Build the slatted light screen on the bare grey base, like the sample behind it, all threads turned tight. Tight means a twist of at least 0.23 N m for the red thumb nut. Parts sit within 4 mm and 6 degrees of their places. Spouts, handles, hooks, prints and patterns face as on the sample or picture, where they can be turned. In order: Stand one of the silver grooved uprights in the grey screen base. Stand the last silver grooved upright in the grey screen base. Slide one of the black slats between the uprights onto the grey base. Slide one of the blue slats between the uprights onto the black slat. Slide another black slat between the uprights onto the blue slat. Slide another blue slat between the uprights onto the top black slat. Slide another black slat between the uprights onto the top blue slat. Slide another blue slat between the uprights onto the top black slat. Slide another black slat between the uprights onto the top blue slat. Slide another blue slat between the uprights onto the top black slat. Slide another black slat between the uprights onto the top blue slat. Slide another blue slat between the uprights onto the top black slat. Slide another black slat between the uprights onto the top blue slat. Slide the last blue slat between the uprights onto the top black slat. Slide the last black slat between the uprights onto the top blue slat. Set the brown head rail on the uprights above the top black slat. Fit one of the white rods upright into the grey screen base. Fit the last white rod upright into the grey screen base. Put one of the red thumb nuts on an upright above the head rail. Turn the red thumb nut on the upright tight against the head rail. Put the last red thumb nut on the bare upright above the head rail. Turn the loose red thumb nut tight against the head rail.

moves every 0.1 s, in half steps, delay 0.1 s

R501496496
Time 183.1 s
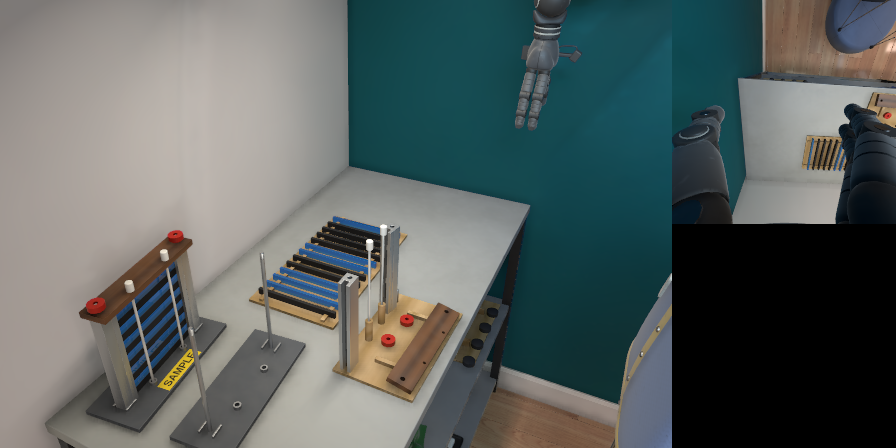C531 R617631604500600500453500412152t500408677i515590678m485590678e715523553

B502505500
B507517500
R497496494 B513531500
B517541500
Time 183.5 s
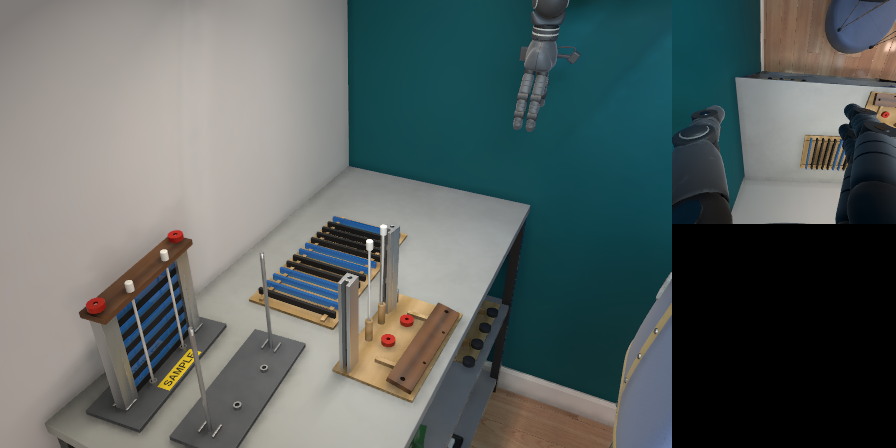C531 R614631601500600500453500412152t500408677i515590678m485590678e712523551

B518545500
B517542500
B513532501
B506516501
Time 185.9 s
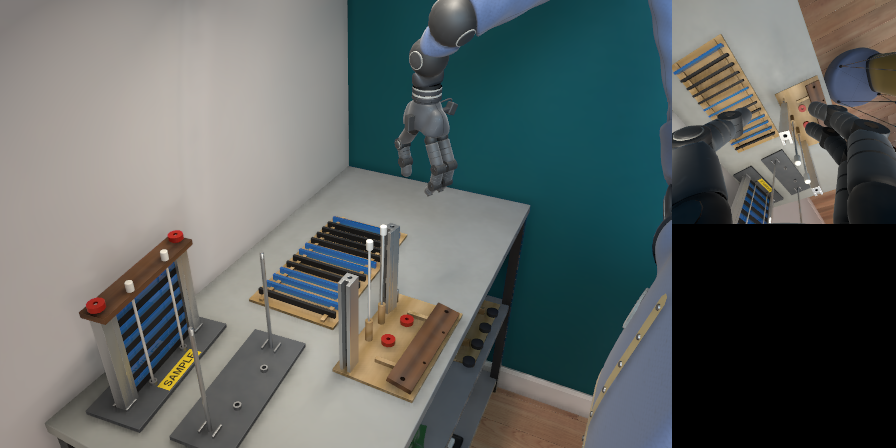C531 R538644536501600502554501416074t500445677i515541678m485541678e642516543

R419536430498460502500t500512500i500495500m500495500e410536528
R436544445499468504500t500512500i500496500m500496500e426568559
R463546468499480504500t500512500e452576566
R485542485t500503499i500496499m500496499e470566557
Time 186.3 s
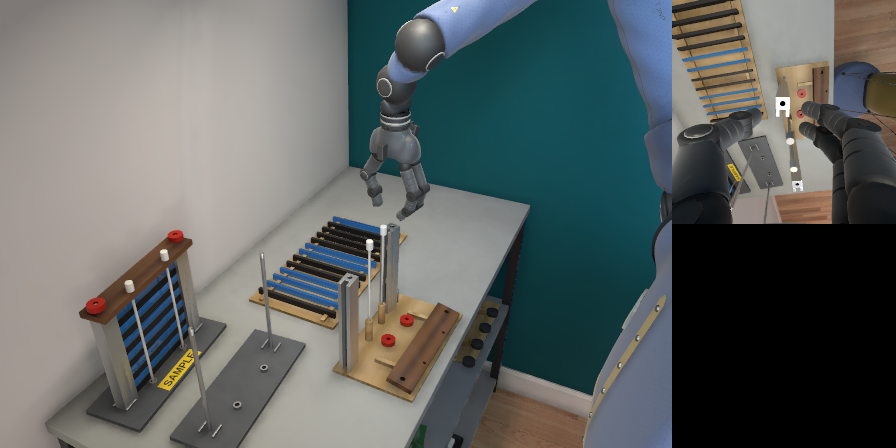C531 R520653521500600501577501437048t500461677i515531678m485531678e621521545

R497524493498498502500t500511497i500490498m500490498e486542535
Rt500503500i500498500m500498500e497520517
Rt500512497i500493498m500493498
Rt500499501i500505501m500505501
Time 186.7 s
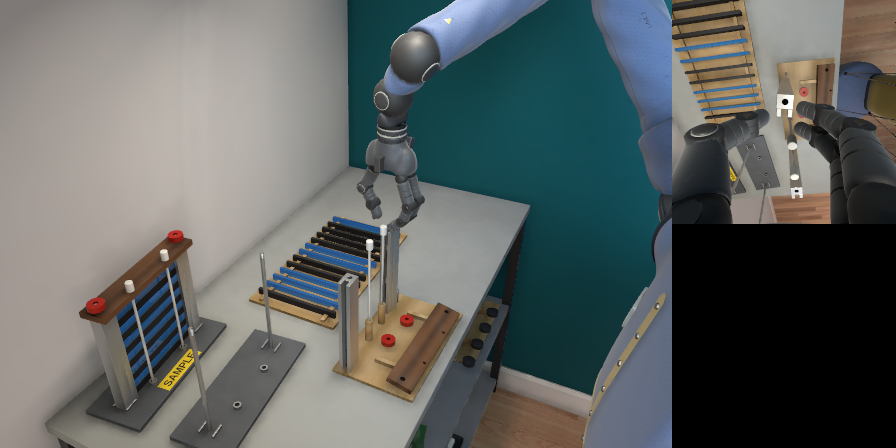C531 R519658520499600501578501438034t500469676i515526677m485526677e617529553

hold
Rt500495502
hold
R501496496
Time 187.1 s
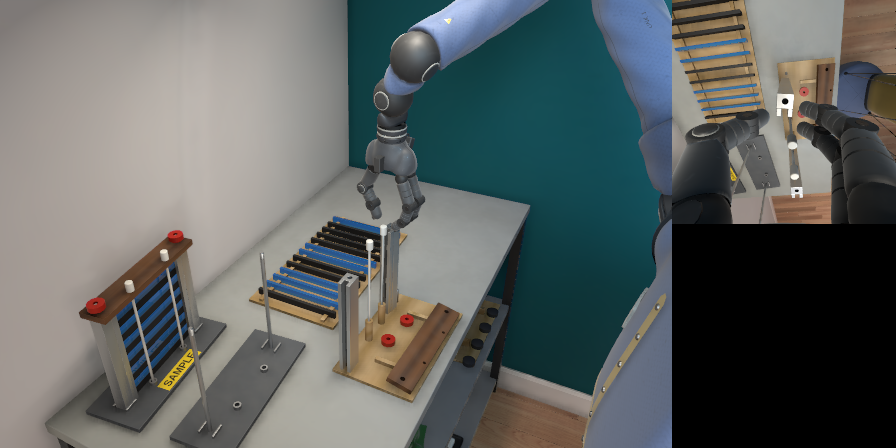C531 R519658520499600501578501438038t500469676i515529678m485529678e617529553

Ri500501500m500501500
hold
hold
R506516501e496528521
R509534506502498498500e492554540
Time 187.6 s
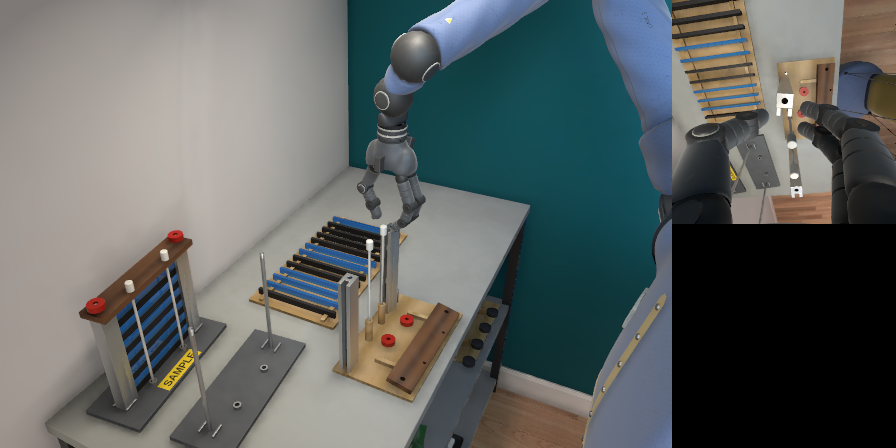C531 R519658520499600501578501438040t500468676i515530678m485530678e617529553

R509540506e489566547
R502536502e488560543
R502532498e487544529
R501528496
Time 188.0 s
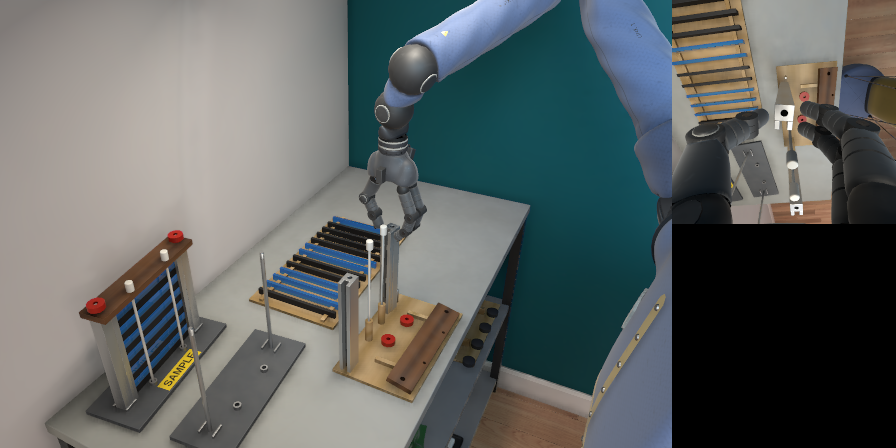C531 R520666522500600501579500439040t500468676i515530678m485530678e615541561

R501518496
R501504496
hold
hold
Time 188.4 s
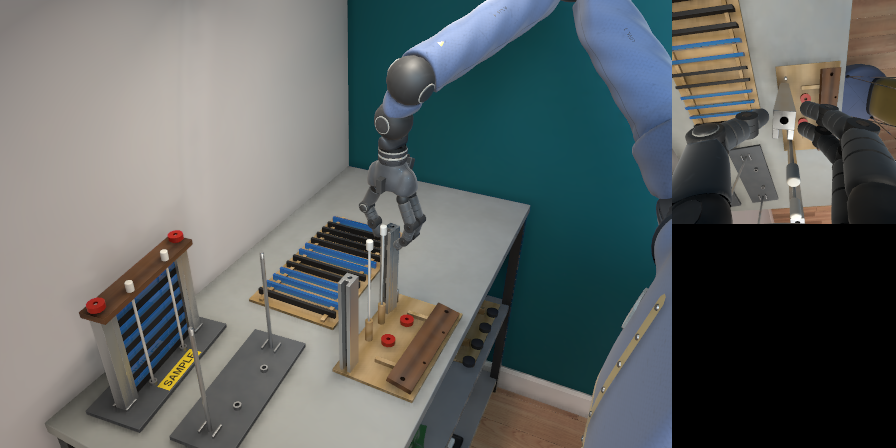C531 R520670522500600501579501439040t500468676i515530678m485530678e613543562

hold
hold
R499496496
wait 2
R501496496
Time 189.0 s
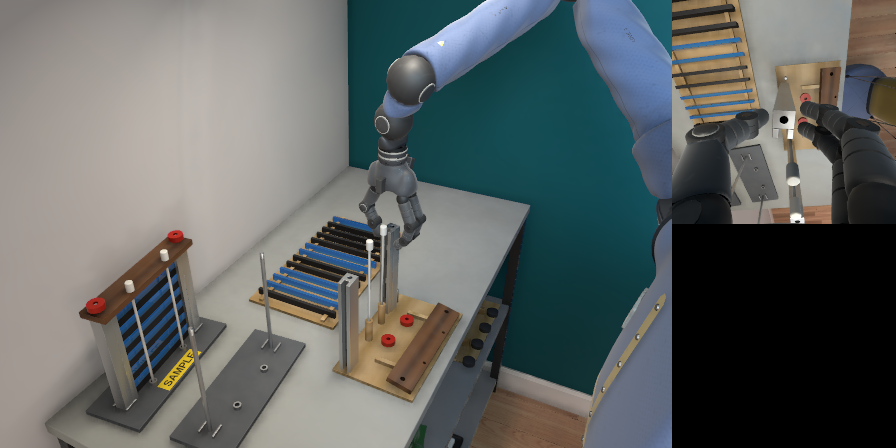C531 R520670521500600501579501439040t500468676i515530678m485530678e613543562

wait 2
Rt500505500i500495500m500495500
hold
Rt500505500
Rt500505500i500495500m500495500
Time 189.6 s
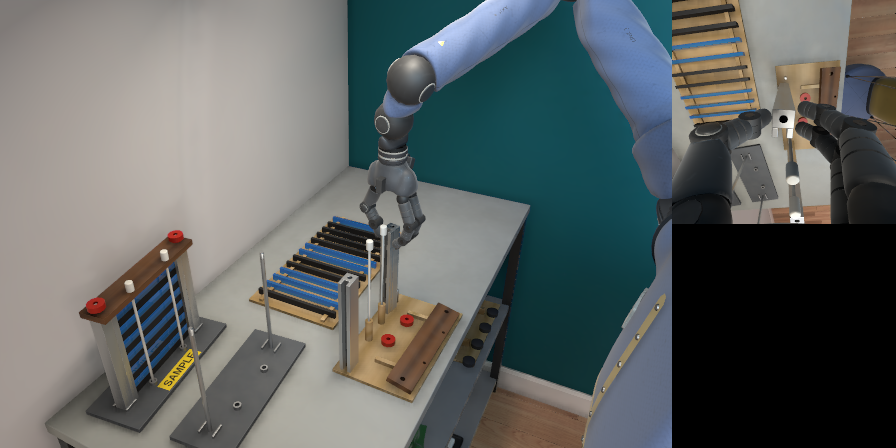C531 R520670521500600501579501439031t500473676i515526678m485526678e613543562

Rt500505500
Rt500505500i500496500m500495500
Rt500501500i500495500m500495500
Rt500504499i500497499m500497499
Rt500514495i500491497m500491497
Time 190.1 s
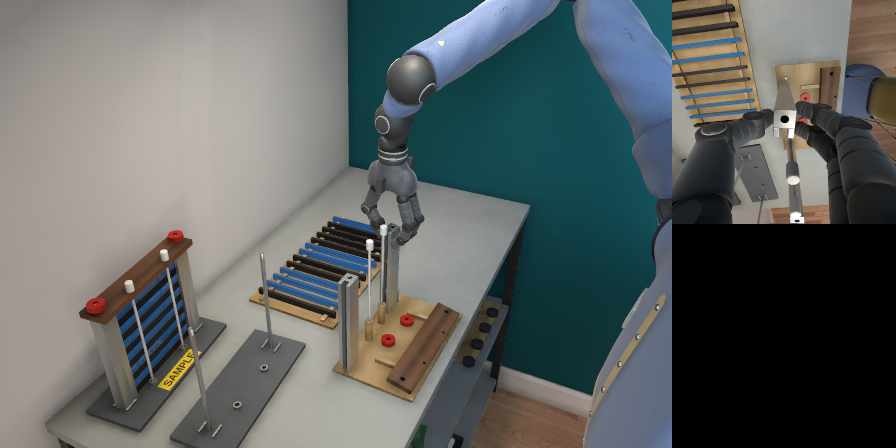C531 R520670521500600501579501439023t500476677i515522678m485522678e613543562

Rt500523490i500485494m500485494
Rt500525489i500482493m500482493
Ri500481493m500481493
hold
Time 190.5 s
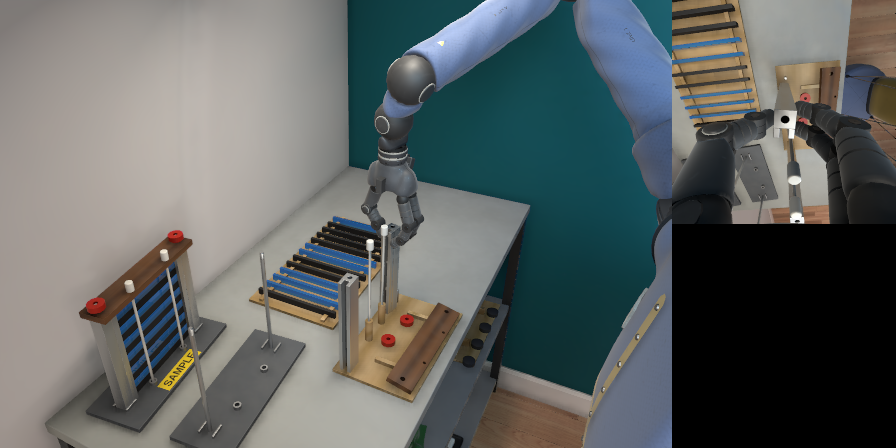C531 R520670521500600501579500439020t500479676i515521678m485521678e613543562

hold
R502494498
R502488498e501498504
R500478498e501488504
R499466496e501476504
R501456496e502466502
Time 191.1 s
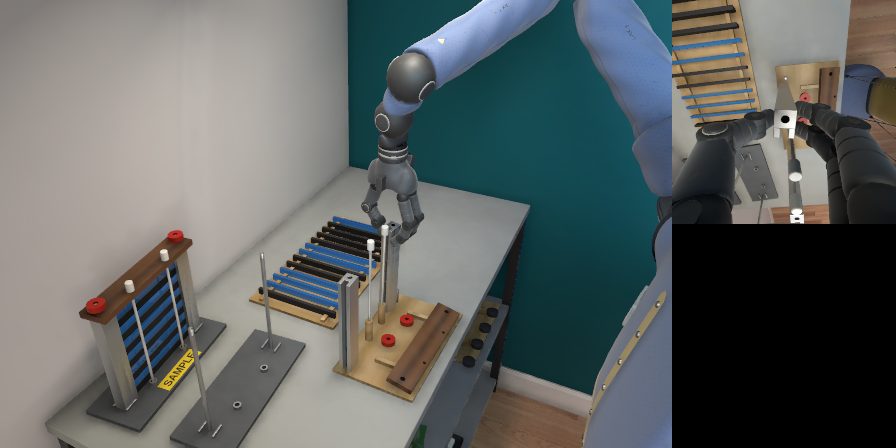C531 R521669522500600501579500439020t500479676i515521678m485521678e613542562

R501448496e504460501
R501444496e504458501
R502448498e502460502
R500452498e500462502
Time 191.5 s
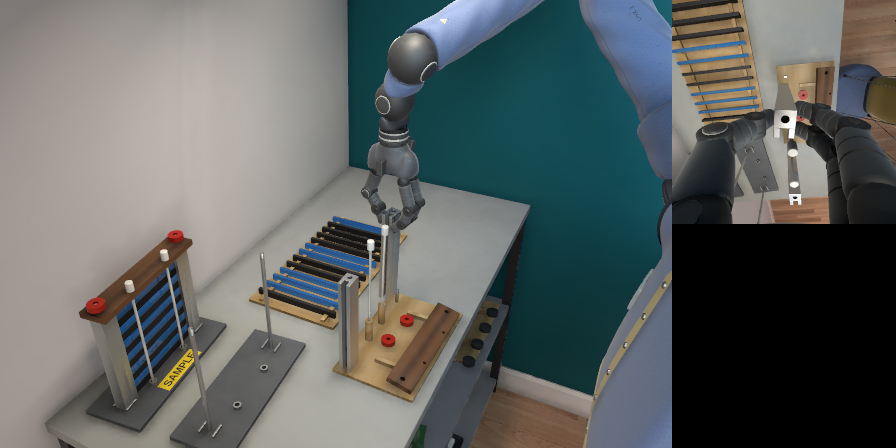C531 R520660521500600501579501439020t500479676i515521678m485521678e614533562

R500456498e500464502
R499458496e501464504
R501456496e501464504
R501452496e503462504
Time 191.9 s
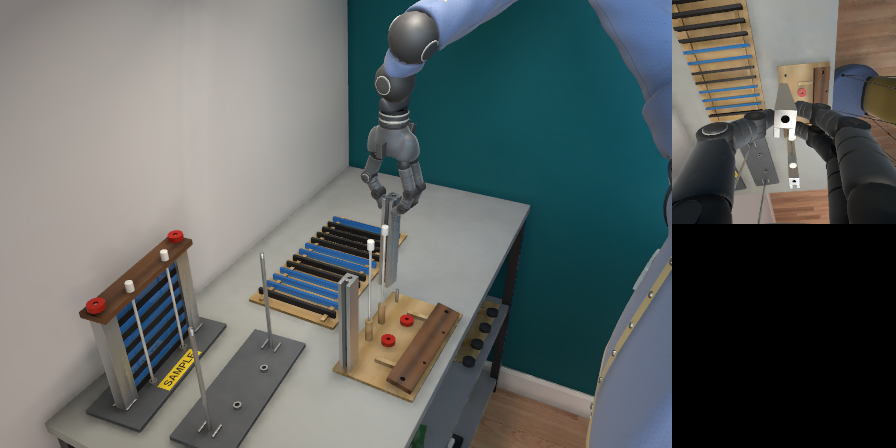C531 R520651522500600501579501439020t500479676i515521678m485521678e614524562

R502454498e503462504
R502452498e503462504
R502454498e501462504
R501452496e500460502
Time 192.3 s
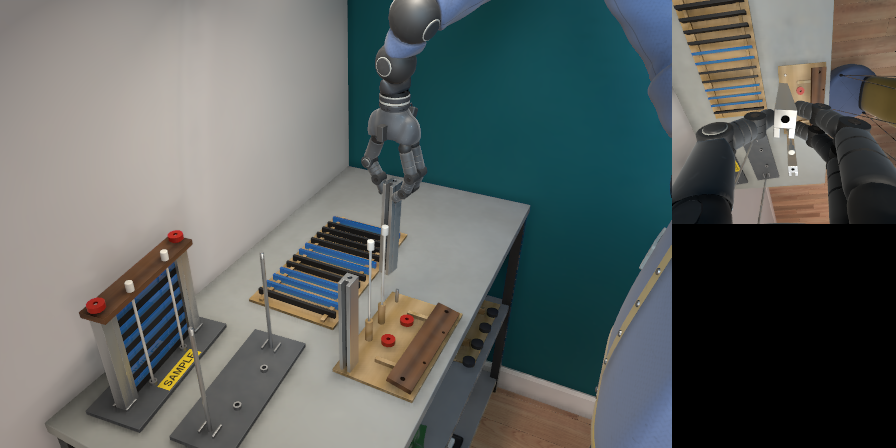C531 R520641522500600501579501439020t500479676i515521678m485521678e614515562

R501452496e500460502
R501454496e501462504
R501454496e501464504
R500452498e503462504
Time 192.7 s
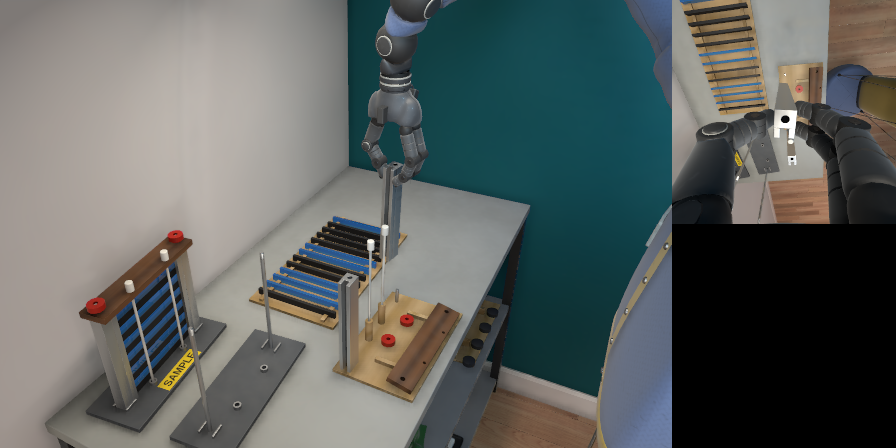C531 R521632521500600501579501439020t500479676i515521678m485521678e614506562

R500452498e503462504
R501454496e501462504
R501454496e501462504
R501450496e502460502
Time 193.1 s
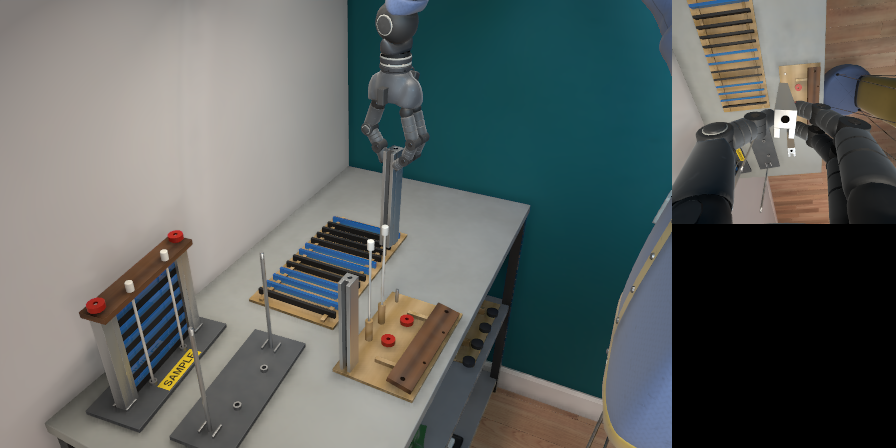C531 R520624522500600501579501439020t500479676i515521678m485521678e614497562

R501454496e502462502
R501458496e501466504
R502456498e501466504
R502458498e501466504
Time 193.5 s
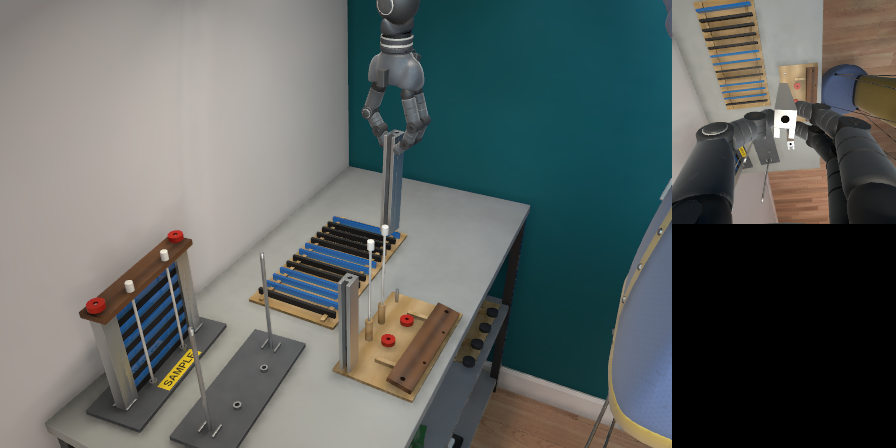C531 R520614521500600501579501439020t500479676i515521678m485521678e614488562

R501468496e497470507
R501478496e495482507
Re499496506
hold
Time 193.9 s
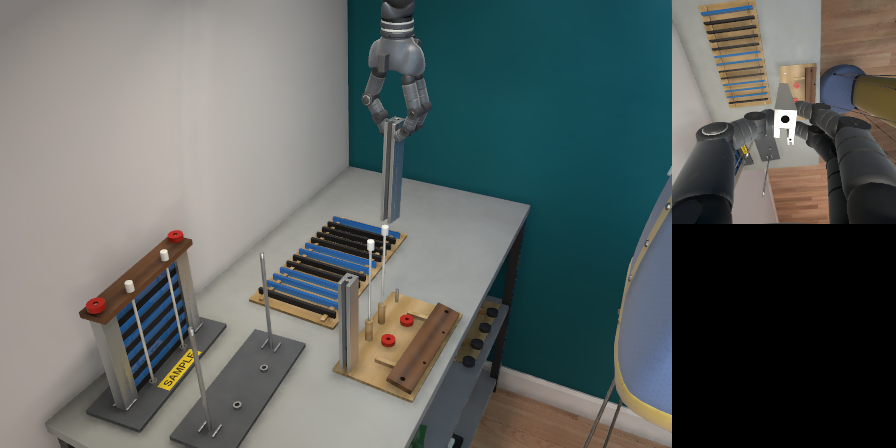C531 R521608521500600501579501439020t500479676i515521678m485521678e613481562

hold
R501492496
hold
R502494498
R515502505
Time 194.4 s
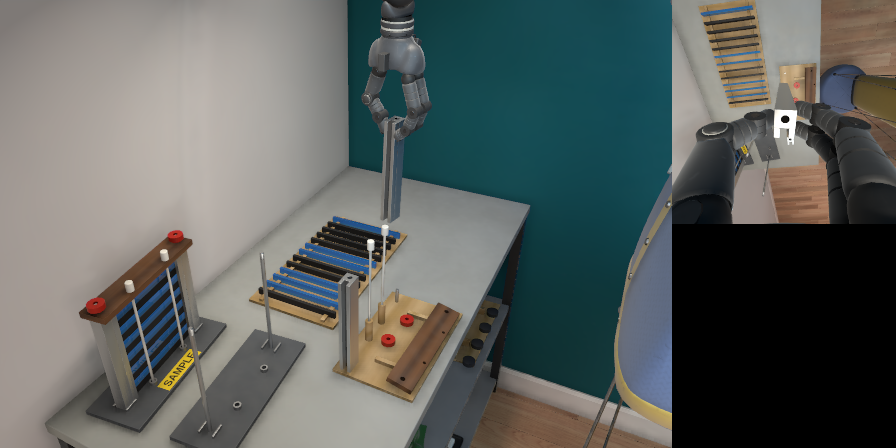C531 R521608522500600501579501439020t500479676i515521678m485521678e613481563

R532510516
R555520532
R572528543
R583534549e585548539
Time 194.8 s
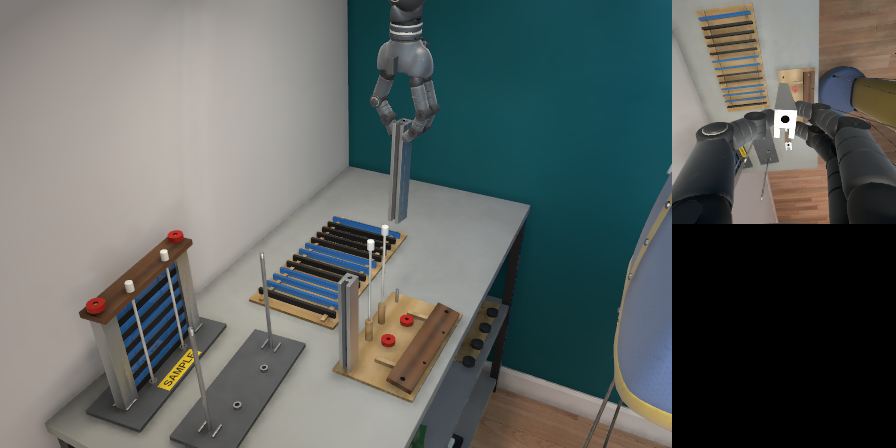C531 R527611526500600501579501439020t500479676i515521678m485521678e620484566

R587536550e589556540
R587536550
R585538551
R585538551
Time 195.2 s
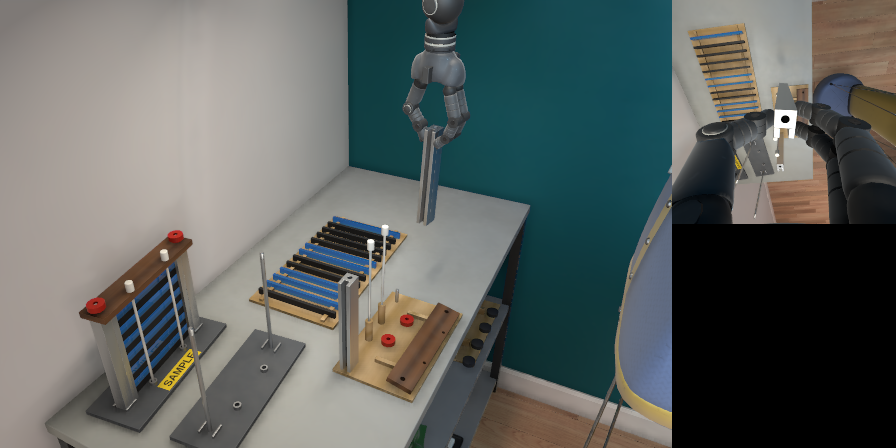C531 R543619536500600501579501439020t500479676i515521678m485521678e640494574

R585536551e602572523
R588538552
R588538554
R583534551
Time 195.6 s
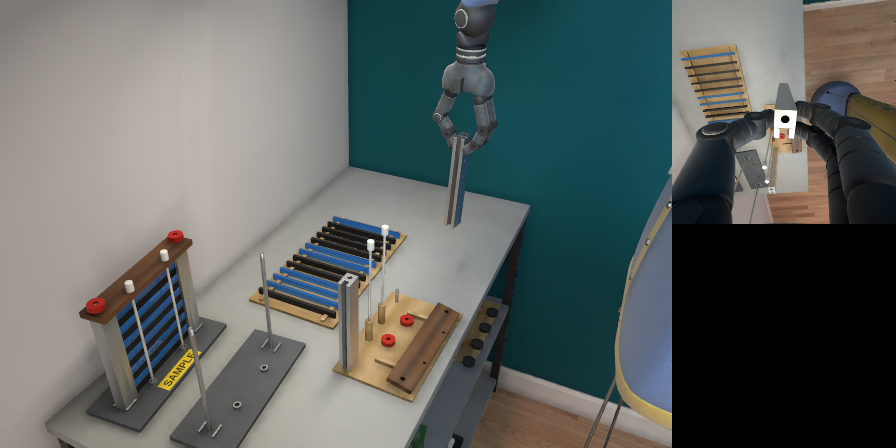C531 R563629550500600500579501439020t500479676i515521678m485521678e661509579

R574530545
R557524534
R539514523e546536495
R518504511e524508495
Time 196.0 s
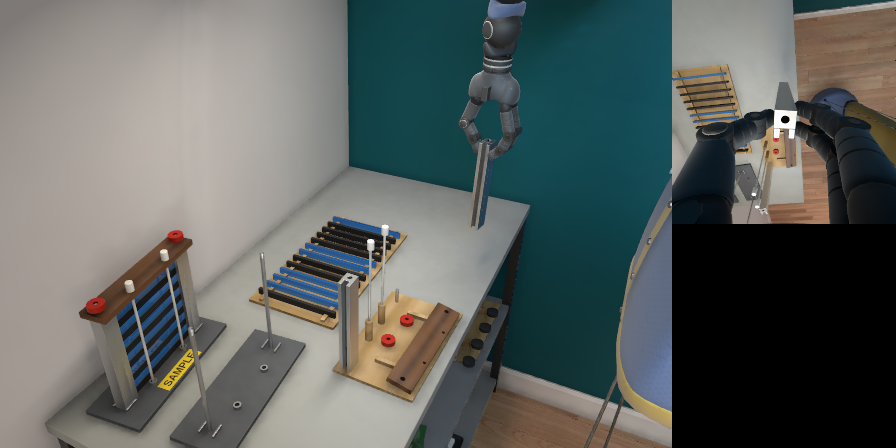C531 R578636559499600500579501439020t500479676i515521678m485521678e681526580

Re508502498
hold
hold
hold
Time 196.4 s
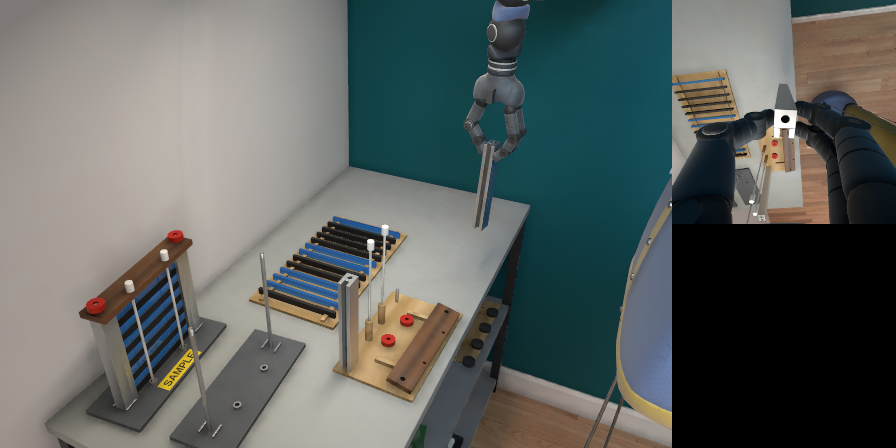C531 R581638562500600501579500439020t500479676i515521678m485521678e683526579

hold
R502494498
R502492498
hold
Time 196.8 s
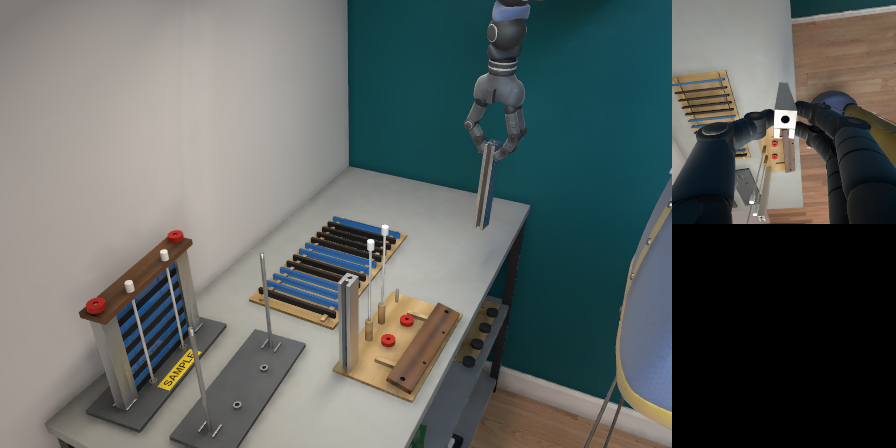C531 R581638562500600501579500439020t500479676i515521678m485521678e684526579

hold
hold
B500503500
B500515500
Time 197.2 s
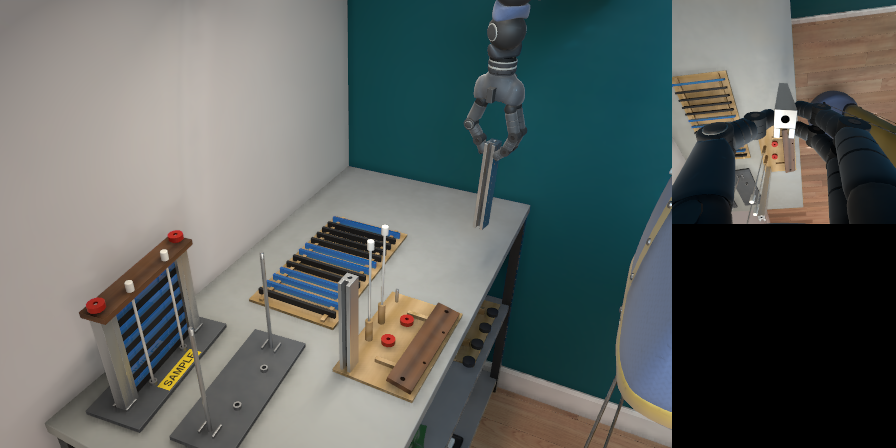C531 R581638562500600501579500439020t500479676i515521678m485521678e684526579

B500531500
B500543500
B500549500
B500548500
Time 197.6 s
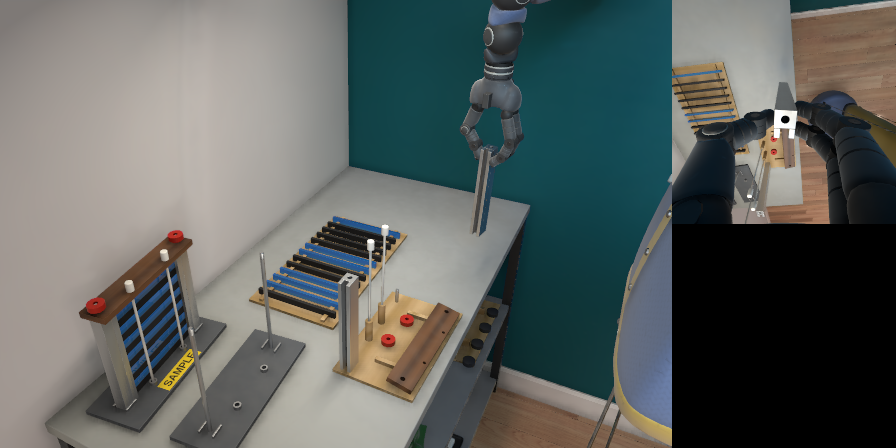C531 R578639555500600501579500438020t500479676i515521678m485521678e677525569

B500539501
B500523501
hold
hold
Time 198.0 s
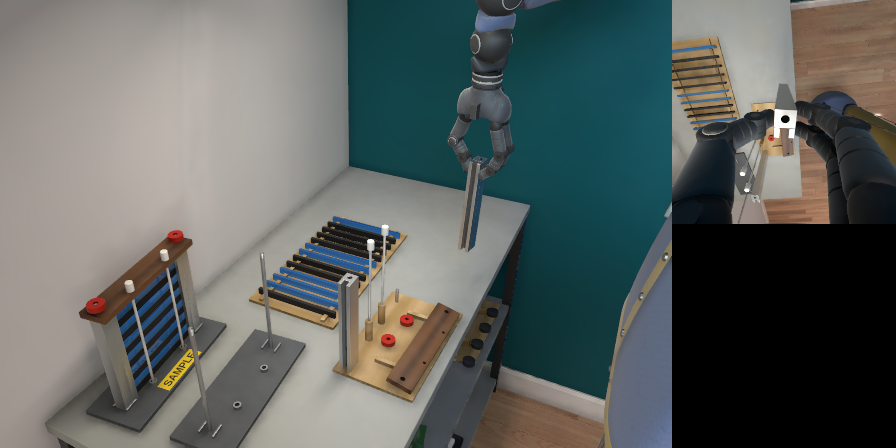C531 R568637536501600502579501439020t500479676i515521678m485521678e671527555

hold
hold
hold
hold
